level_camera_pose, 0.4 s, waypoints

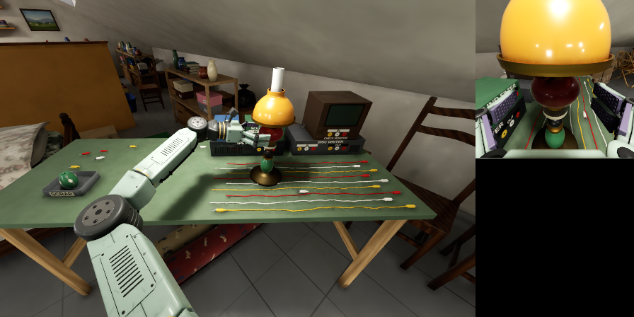R 98 310 610, 97 14 20, 20 0 -98, 120. Base. Camera 1312, 0 58 82, 100 0 0
R524577403597514520520500402120 B500500500

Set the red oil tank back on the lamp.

R505575399597514519520500402120
